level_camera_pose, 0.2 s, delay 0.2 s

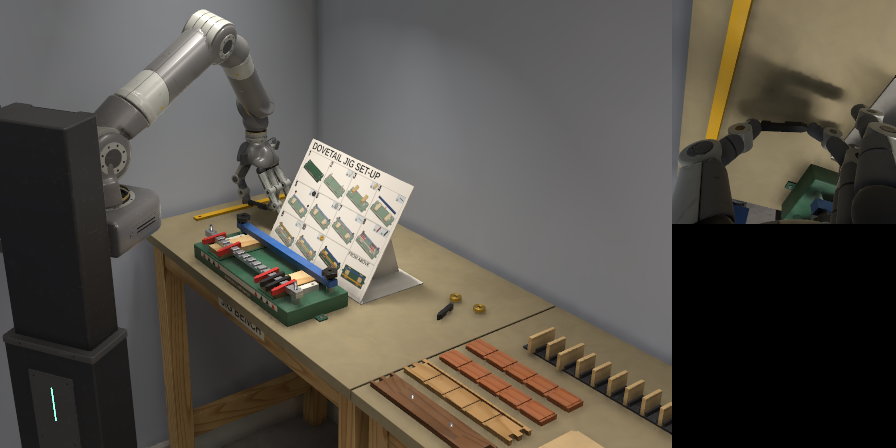R -212 988 2400, 0 100 -1, 83 0 -55, 62, tips 0 -43 176, 30 96 176, 0 42 178, -30 103 173. Base. Camera 1053, 0 40 91, 100 0 0
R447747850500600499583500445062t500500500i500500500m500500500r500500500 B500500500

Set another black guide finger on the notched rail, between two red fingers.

R427739838500600499551499414046t500506499m500491499r500505496
